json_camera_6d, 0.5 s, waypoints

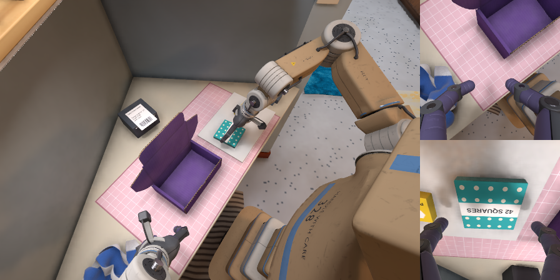R 83 -49 806, -30 33 90, -51 74 -44, 118, tips 0 -67 146, 0 67 147. L -113 239 511, -7 14 99, 93 -34 11, 42, tips 0 30 146, 0 -29 146. Base. Camera 730, 0 -51 -86
{"right": {"position": [0.083, -0.049, 0.806], "rotation": [0.807, 0.589, 0.050, -0.512, 0.739, -0.438], "gripper": 0.118, "thumb": [0.000, -0.067, 0.146], "index": [0.000, 0.067, 0.147]}, "left": {"position": [-0.113, 0.239, 0.511], "rotation": [-0.351, -0.930, 0.106, 0.934, -0.340, 0.112], "gripper": 0.042, "thumb": [0.000, 0.030, 0.146], "index": [0.000, -0.029, 0.146]}, "base": [0.000, 0.000, 0.000]}

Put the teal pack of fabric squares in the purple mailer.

{"right": {"position": [0.084, -0.031, 0.839], "rotation": [0.803, 0.594, 0.045, -0.519, 0.736, -0.435], "gripper": 0.118, "thumb": [0.000, -0.067, 0.146], "index": [0.000, 0.067, 0.147]}, "left": {"position": [-0.113, 0.239, 0.511], "rotation": [-0.351, -0.930, 0.106, 0.934, -0.340, 0.112], "gripper": 0.042, "thumb": [0.000, 0.030, 0.146], "index": [0.000, -0.030, 0.146]}, "base": [0.000, 0.000, 0.000]}
